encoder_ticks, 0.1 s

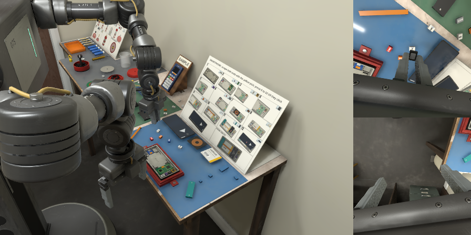R joints 110 51 -121 131 -70 0 -146, 400 -330 179, 0 0 -100, 73 68 0, 110. L joints 89 9 -114 94 -71 -9 130, 511 106 72, 10 9 -99, 70 70 13, 14. Torso joints 784. Base. Camera 457 -862 797, 11 80 -60, 99 -14 0
3299,2625,675,3537,1246,2048,382,110,3064,2149,753,3120,1241,1951,3530,14,784,0,0,2048

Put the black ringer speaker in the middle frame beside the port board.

3299,2626,675,3538,1246,2048,382,110,3060,2054,758,3080,1232,1946,3481,12,784,0,0,2048
